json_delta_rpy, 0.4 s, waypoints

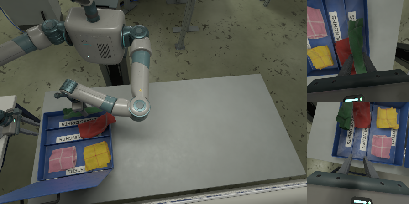R 576 -293 1029, -8 30 -95, 97 23 0, 44. L 439 -56 1014, 0 0 -100, -96 -26 0, 39. Base. Camera 874 335 2045, -45 1 -89, -6 100 4

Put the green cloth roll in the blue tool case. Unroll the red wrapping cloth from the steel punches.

{"right": {"position": {"x": 6.2, "y": -15.1, "z": -8.7}, "rotation": {"roll": 7.7, "pitch": 1.7, "yaw": 0.1}, "grip": 0.43}, "left": {"position": {"x": 5.0, "y": -49.7, "z": -12.9}, "rotation": {"roll": -0.2, "pitch": -0.1, "yaw": 0.0}, "grip": 0.26}, "base": {"forward": 0.1, "left": -0.2, "turn_left": 0.0}}
